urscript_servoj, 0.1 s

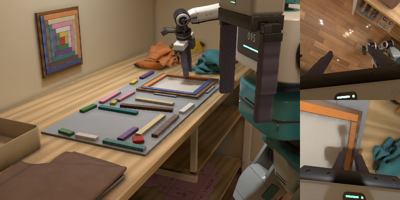R joints 73 123 -81 116 -99 90 32, 150 -626 51, -18 -23 -96, -59 -76 29, 30. L joints -4 125 21 89 126 -104 11, 369 450 301, 0 0 -100, 0 -100 0, 128. Torso joints 271. Base. Camera 620 998 507, -17 -93 -33, -98 19 -2
servoj([1.2804, 2.1515, -1.4209, 2.0269, -1.7204, 1.5702, 0.5582]) # right
rq_move(196) # right
servoj([-0.0783, 2.1823, 0.3714, 1.5507, 2.1947, -1.8076, 0.1992]) # left
rq_move(0) # left
set_torso([0.271])
set_base([0.000, 0.000, 0.0000])

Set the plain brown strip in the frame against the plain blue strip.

servoj([1.2928, 2.1239, -1.3719, 2.0597, -1.6865, 1.6261, 0.5999]) # right
servoj([-0.0793, 2.1829, 0.3716, 1.5503, 2.1950, -1.8072, 0.1991]) # left
